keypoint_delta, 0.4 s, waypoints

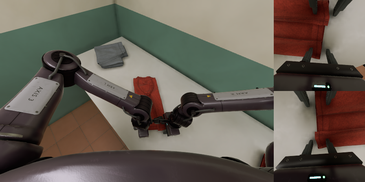R 161 622 177, -12 99 7, -10 -9 99, 45. L 38 622 171, 10 99 9, 10 8 -99, 46. Base. Head 0 54. Camera 638, 0 81 58, 100 0 0

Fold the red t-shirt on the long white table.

R501503499498498519501500485 L500503499498498519501501484 B500500500 E500499
